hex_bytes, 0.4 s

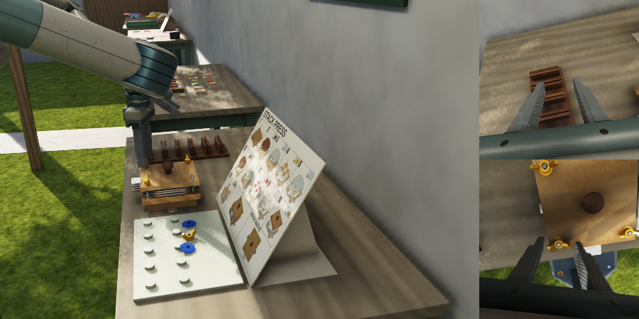R -291 492 1241, 0 100 0, -10 0 -99, 52. L -227 412 1488, 76 64 9, 12 1 -99, 50. Base. Camera 596, -1 37 93, 100 2 0

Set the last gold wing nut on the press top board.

99CAA56DB8018039AF9C57FE7FC7FF8008008009BF800800800
